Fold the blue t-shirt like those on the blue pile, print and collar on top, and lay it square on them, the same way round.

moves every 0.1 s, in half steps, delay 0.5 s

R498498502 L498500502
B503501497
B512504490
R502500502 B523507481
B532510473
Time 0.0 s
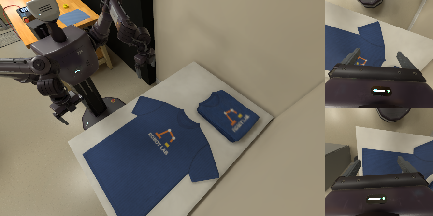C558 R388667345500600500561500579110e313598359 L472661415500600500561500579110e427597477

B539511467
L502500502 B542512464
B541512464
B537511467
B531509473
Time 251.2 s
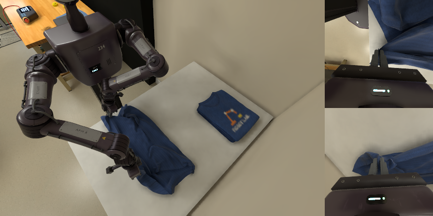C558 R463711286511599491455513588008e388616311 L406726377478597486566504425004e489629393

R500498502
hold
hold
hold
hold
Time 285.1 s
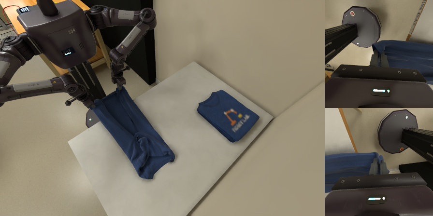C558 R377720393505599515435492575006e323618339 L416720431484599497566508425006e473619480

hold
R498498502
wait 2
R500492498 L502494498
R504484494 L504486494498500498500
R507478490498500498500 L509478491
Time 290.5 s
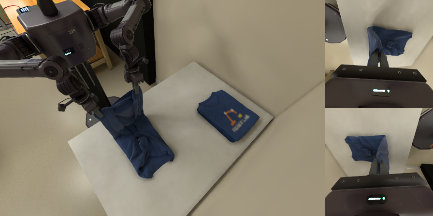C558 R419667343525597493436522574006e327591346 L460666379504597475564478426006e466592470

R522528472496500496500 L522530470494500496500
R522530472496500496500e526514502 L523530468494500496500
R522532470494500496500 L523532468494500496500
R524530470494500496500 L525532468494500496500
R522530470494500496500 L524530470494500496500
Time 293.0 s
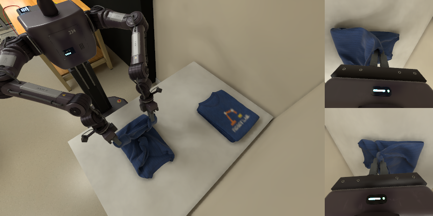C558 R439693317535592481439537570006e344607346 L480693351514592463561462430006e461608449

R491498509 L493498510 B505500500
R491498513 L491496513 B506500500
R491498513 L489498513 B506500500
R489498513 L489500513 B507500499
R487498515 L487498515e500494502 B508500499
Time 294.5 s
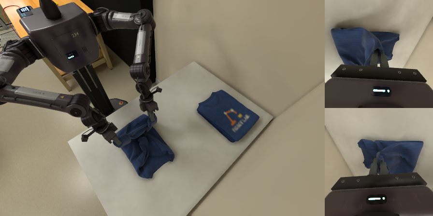C558 R439693318535592481439537570006e343605336 L480693351514592463561462430006e472606449

R480498525 L478498526 B515500499
R478498528 L480498529500498500500 B516500499
R478500526e490494499 L480498527 B516500500
R478500526 L478498526 B516500500
R478498526 L478498526 B516500499
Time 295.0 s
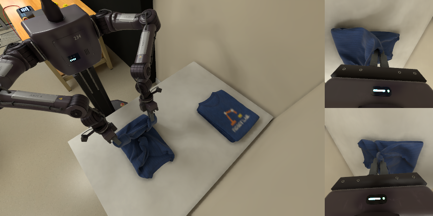C558 R438693318535592481439537570006e343605330 L480693351514592463561462430006e478605448

R478498526 L478498526 B516500499
R478498528 L476500528e501494510 B516500500
R476498528 L476500528 B517500500
R476498528 L478498528 B517500499
R478500528 L478498528 B517500499
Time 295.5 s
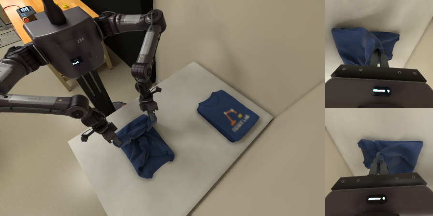C558 R439693318535592481439537570006e344603323 L480693352514592463561462430006e486605446

R478500526 L476500528 B517500500
R478498528500498500500 L476498528 B517499500
R478498528e494492502 L478498528 B517499499
R476498528e494492502 L476498528 B517500499
R476498528 L476500528 B517500500
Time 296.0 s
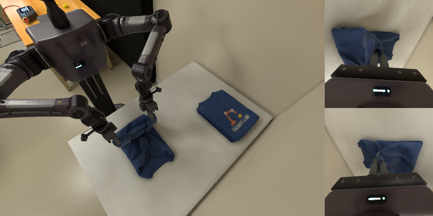C558 R438693318535592481440537570006e346603315 L480693352514592463561462430006e493604444

R478500528 L478500528 B517500500
R480498527 L480498529 B516500500
R478498524 L478498526 B516500499
R478498526 L478498526 B516500499
R478500526 L478498524e500494506 B515500499
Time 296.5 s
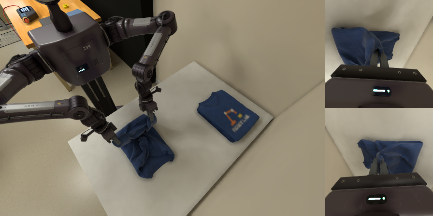C558 R438693318535592481439537570006e348602308 L479693352514592463561462430006e500604441

R480500525 L480500523 B514500500
R480498525 L480500525 B514500500
R480498523 L482498525 B514500500
R482498521 L482498523 B514500500
R484498521 L482500521 B513500499
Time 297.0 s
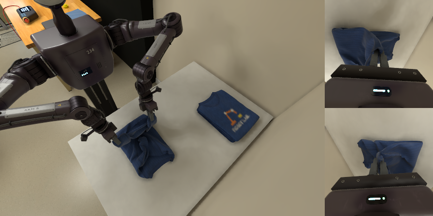C558 R438693318535592481439537570006e351602301 L479693352514592463561462430006e507604437

R484500521 L482500521 B512500499
R482500521e498494500 L482498521 B512499500
R482498519 L484498519 B511499500
R485498517 L487498517500498500500 B510500500
R487500517 L487500517 B509500500
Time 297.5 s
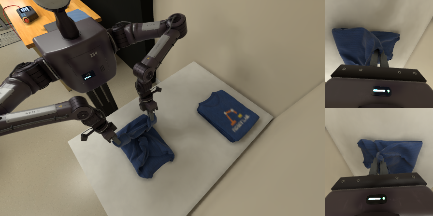C558 R438693318535592481439537570006e355603295 L480693352514592463561462430006e512603433

R489498515 L487498515 B509500500
R489498515 L487498513 B508500499
R489500513 L489498511 B507500499
R491500511 L491498511 B506500500
R491498509 L491498511 B506500500
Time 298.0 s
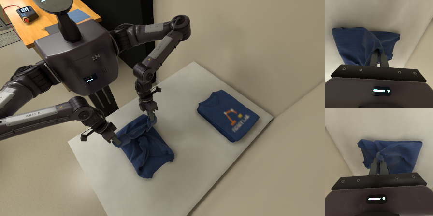C558 R438693318535592481439537570006e358602290 L480693352514592463561462430006e516603429

R493498510 L491500509 B505500500
R493498508 L493500508 B504500500
R494498506 L496498506 B503500500
R496498504 L496498506
R498498504 B501500500
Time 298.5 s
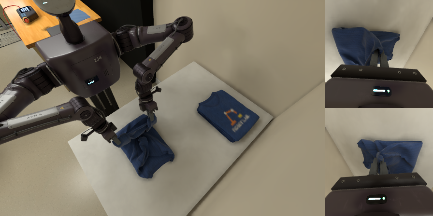C558 R438693318535592481439537570006e361602287 L479693352514592463561462430006e519603426

hold
hold
R500500500 L500500500
R502504496 L502504496
R507510490502500502500 L507510490502500500500
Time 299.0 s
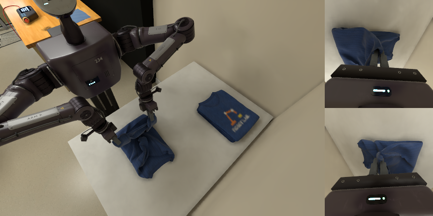C558 R438693318535592481439537570006e362601286 L479693352514592463561463430006e520603425

R511514487 L509514487504500502500
R515518483502500502500 L513518483
R518522481502500502500 L516522481502500502500
R520522479504500504500 L516524479504500502500
R520524477504500504500 L518524475506500502500
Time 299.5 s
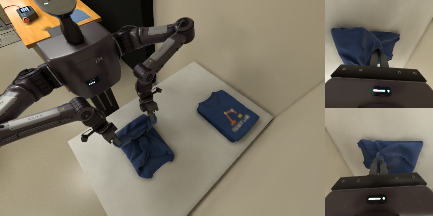C558 R439694317534592481439537570006e363602286 L480694351514592463561463430006e520604424

R522528476504500502500 L520528473506500504500
R522530474504500502500 L520530473504500504500
R524530474504500504500 L520530473504500502500
R524532472504500504500e530510500 L522530472504500502500e494512471
R526532472504500504500 L524534470506500502500e495514467
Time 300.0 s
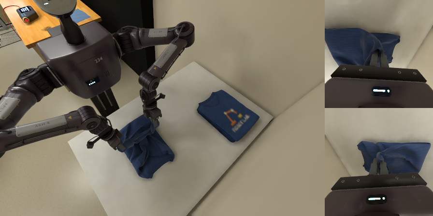C558 R444700312531594484438533571006e365605285 L485700345512594467562467429006e521607421

R524532470504500504500 L522534470506500504500e493514465
R524534472504500504500 L520534471506500504500
R524534472504500504500 L522532472504500502500
R522532474504500504500 L520532473504500502500
R522530476504500504500 L520532473506498504500
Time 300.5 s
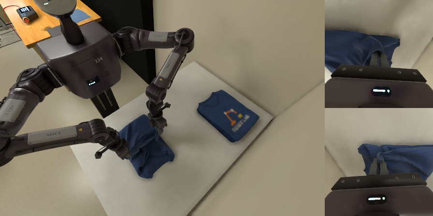C558 R451709304527595488437527573006e370609284 L491709337509595472563473427006e520611415

R522530476504500504500 L520530475506498504500
R520528477504500504500 L518528477504500502500
R518526479504500504500 L516526481504500502500
R513524483 L513522483504500502500
R513520485502502502500 L513520485
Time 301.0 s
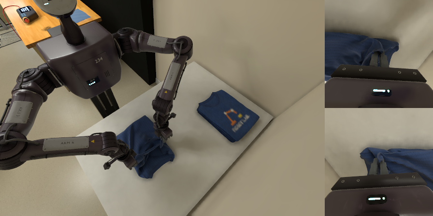C558 R458719296522597492436521573006e378614285 L497719329505597477564479426006e518615407

R511516487 L509516487502500500500
R509512489502500502500 L509514491502500502500
R502506494
L500500500
R498500502
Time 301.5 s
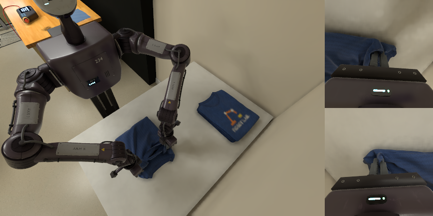C558 R463727290519598495435516574006e385619287 L502726322502598481565485425006e515620399

hold
hold
L500500500
hold
R500500500
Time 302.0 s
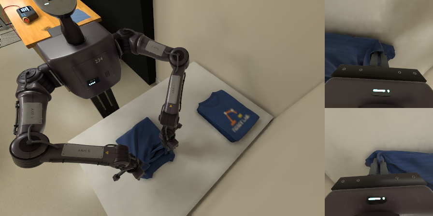C558 R465729288517598497435514575006e388621288 L504729321501598483565486425006e514622397

hold
hold
hold
R502502496500500500509 L502500498500500500510
R505504492500500500519 L506502494500500500520
R507502492 L507502492
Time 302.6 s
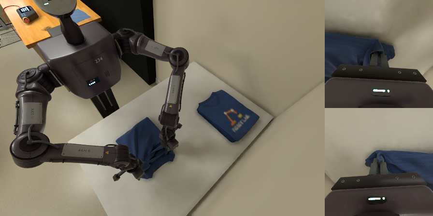C558 R465729288517598497435514575006e389621288 L504729320501598482565486425006e514623396

R507500492498500500526 L507500492500500498530
R505498492 L505498492
R504498494500500500504 L504498494500500500521
R504498496 L504498496
R502498496 L502500498
R504498496 L504500496
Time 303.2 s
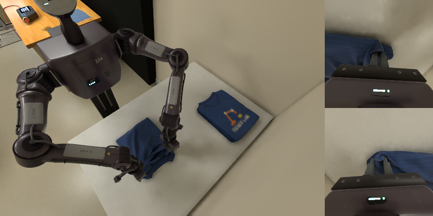C558 R467730286517598497435514575031e390622288 L505730319501598483565486425012e513623395

R507498492 L507498492
R509498491 L509496491
R509498487 L509496489
R511498487 L511496487
R511496487e521498510 L511498487
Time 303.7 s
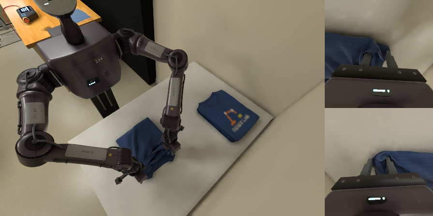C558 R468730284517599497435514575040e391622289 L507730317501598483565486425040e512623394

R509496489 L509498489
R507496492498500500503 L509496493e489498483
R502492496 L504490498
R500484500500500500505 L500484500500500500504
R498478502 L498480502
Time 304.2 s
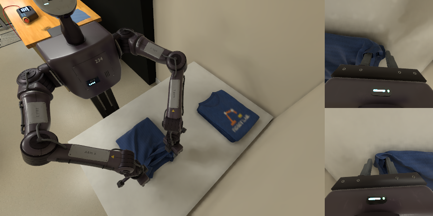C558 R471730281517599497435514575040e394623290 L510729314501598483565486425040e511624392

R498474504500500500503 L498474502500500500508
R498472502 L498470502
R498468500500500500505 L500466502500500500505
R498466502 L498466504
R496466504502500500507 L498464504502500502507
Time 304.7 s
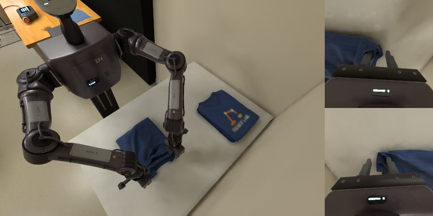C558 R473727279517599496435514575045e396621291 L511727312501599483565486425040e510623390

R496464506504500502500 L496464506504500504500
R493464508506500506507 L493464508506500504506
R493464510508500507500 L491464509506500504500
R493464511508500505506 L489466513508500505506
R491468513506500504500 L489468515508500505500
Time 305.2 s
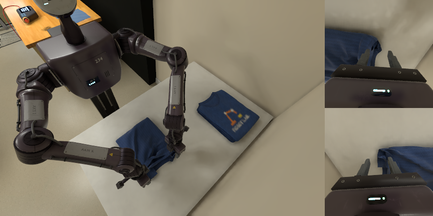C558 R472719279517599497435514575059e394617290 L511719312501599483565487425059e511618392

R489470513506500504504 L487470513506500504505
R489472513506500504500 L487472513504500504500
R491474511504500504503 L489474513504500504503e494484496
R493480510502500504500 L491480513504500504500
R493484510502500504500 L493484510504500502500
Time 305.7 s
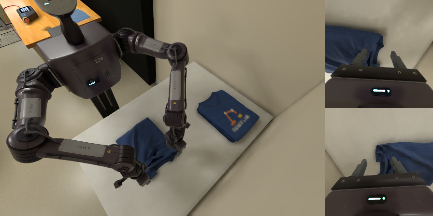C558 R471709281512599502434506575073e393612290 L509709314496599489565494425072e511613392

R496490506502500502500 L496492506
hold
L498498502
hold
hold
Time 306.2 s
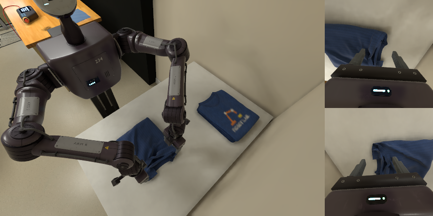C558 R469703284508599506434501575080e393609290 L507703317493599493566499425080e511609393

hold
R498498504
hold
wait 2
R500504502 L500506500
R502510500502500502503 L502512498502500502500
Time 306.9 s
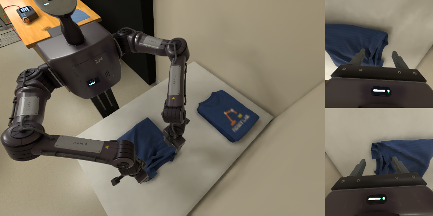C558 R469702284508599507434500575080e393608291 L506702317492599493566500425080e511608393

R506518500 L504518494504500502500
R508522499502500502500e529512512 L505522492504500502500
R506526498502500504500 L506526494504500502500
R508528499504500504500 L506526494506500502500
R508532499504498504500 L506530494506500502500
R506532498502498504504 L505532492506502502500
R506534500502500504500 L502536494506502502500
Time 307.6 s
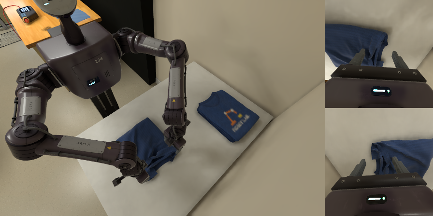C558 R469704284507599508434499575080e395610291 L507704317491599494566501425080e509610391

R504536500504500506500 L502536496506500502500
R502536500504500506500 L502536500506500502500
R500536502502500504500 L500536502506500502500
R498536504 L498536504
R496534502 L498534504
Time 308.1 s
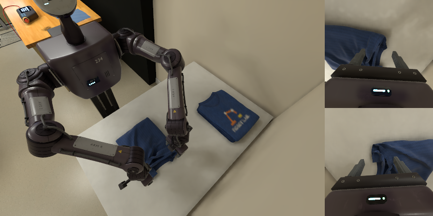C558 R473713283502599511434494575087e403615295 L510713314488599500565508424080e504616383

R496532502500500500500 L498532504
R496530504 L498530506
R498528504 L498528504
R496524502 L496524504
R496520502 L498518506
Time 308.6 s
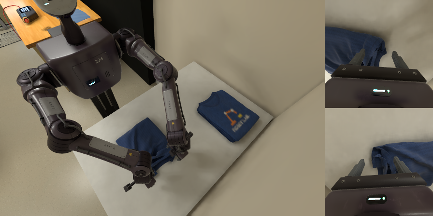C558 R474724283498599513434489574087e411623300 L510724313486599506565514425080e497625376

R496514502 L498516506
R496508504
R496504504500500500495 L496504506500500500493
R494502504 L495504508
R494502506500500500488 L493504510502502500488
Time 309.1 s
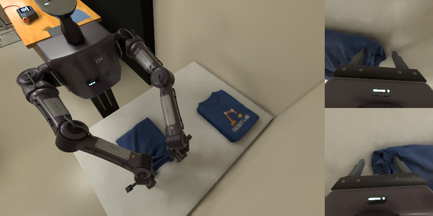C558 R474733283498599514434488574087e413629303 L510732312486599505565513425080e494631374

R491502507500500502500 L491502511502502502500
R489500509502500502489 L489502511502500502494
R489500509 L491502511502500502500
R491500507502500500493 L491502511504500504494
R491500507502498502500 L489502513
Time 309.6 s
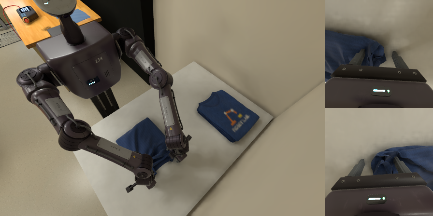C558 R473734283497599514434488574087e414631304 L510734313486599505565513425076e493633373

R491500507502498502493 L489502511504500502494
R491500507502500502500 L491502513
R489500507502500502493 L491502511504500502495
R489502509502500502500 L491502513504500504500
R491500507504500502494 L491502511504500504494
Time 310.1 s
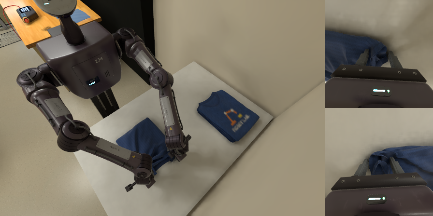C558 R472734285496599516434486574062e413631304 L510734314485599507564515425057e492633373

R491500509504500504500 L489502513504500504500
R491500509504500504493 L489502513504500504494
R489500509 L489502513
R489500507502500502494 L491502513502500502494
R489500509 L489502513
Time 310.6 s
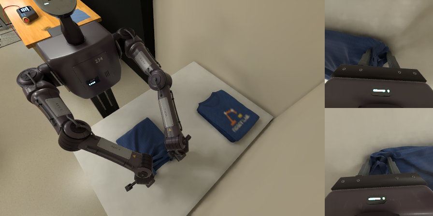C558 R471734286494598518434483573048e414631304 L509734315483598509564518425047e491633372

R491500509500500500494 L491502513502500500493
R489500509 L491500513
R489500509500500500494 L491500511500500500493
R489500509 L489502513
R489500509500500500491 L489502513500500500490
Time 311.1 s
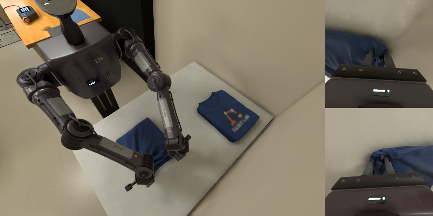C558 R470734287491597521435478572030e415632306 L507734316480597512563522425031e490634371

R491500509
R493500508 L493504511
L493504510
L493504510
R494502506500500502494 L493504510502500500490
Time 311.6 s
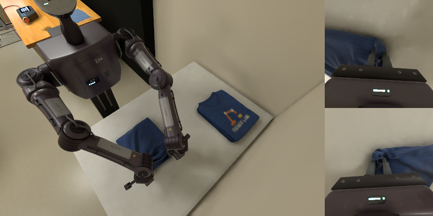C558 R469734289491597521434478572019e413631304 L506734317480597512563522425019e493633373

R494502506500500502494
L495506508500500500495
L495508508500500500495
L497508508502500500495
hold
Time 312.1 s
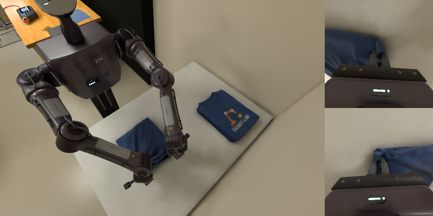C558 R468734289491597521434478572011e412630303 L506734318480597512563522425013e494632374

L495506508
hold
hold
hold
hold
